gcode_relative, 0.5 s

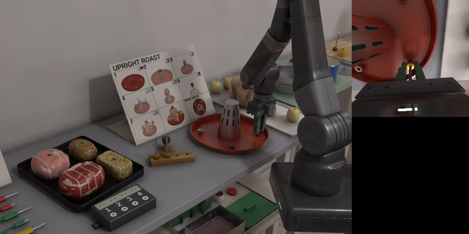R 181 -323 34, 0 0 -100, -74 -67 0, 21. Camera 485 1054 763, 0 -89 -45, -100 -2 2

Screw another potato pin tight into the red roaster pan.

G91 G1 X0.2 Y0.3 Z0.1 A0.0 B0.0 C0.0 S32.0
